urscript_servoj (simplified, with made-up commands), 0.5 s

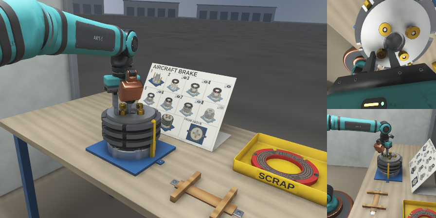R joints 5 -5 103 0 81 135, 608 -44 172, 0 0 -100, 64 -77 0, 34. Camera -147 -336 482, 92 18 -35, 21 -98 4
servoj([0.0800, -0.0803, 1.8029, 0.0015, 1.4172, 2.3620])
rq_move(175)

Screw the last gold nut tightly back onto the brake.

servoj([0.0815, -0.0801, 1.7787, 0.0016, 1.4427, 2.3561])
